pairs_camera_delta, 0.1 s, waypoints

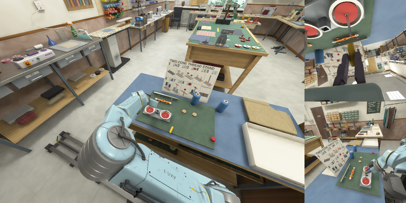R -21 -5 720, 26 3 96, -89 -37 26, 14. Base. Head 23 48. Camera 675, 0 -67 -74

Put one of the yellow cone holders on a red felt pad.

position x=-6 y=+3 z=+2 rotation rx=+0.9 ry=+0.9 rz=-4.1 grip=-14 | base forward=+0 left=+0 turn_left=+0.0 | head pan=-0.3 tilt=+0.0
